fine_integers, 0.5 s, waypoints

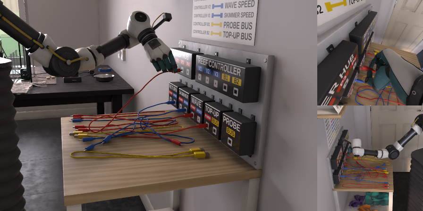R 570 -426 194, 41 -25 -88, -52 -86 1, 1, tips 17 34 106, 19 56 108, 6 45 63, -11 43 56, -22 42 51. Base. Camera -252 -1156 373, 69 68 -26, 70 -71 1
57020,-42642,19378,28113,-7831,7121,124,1715,3417,10602,1864,5588,10826,625,4493,6265,-1051,4333,5585,-2215,4235,5071,0,0,0

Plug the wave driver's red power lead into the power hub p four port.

57532,-43004,18557,28112,-7833,7220,0,1739,3821,10303,2056,4774,10315,626,4497,6260,-1072,4355,5577,-2174,4238,5072,0,-2,2
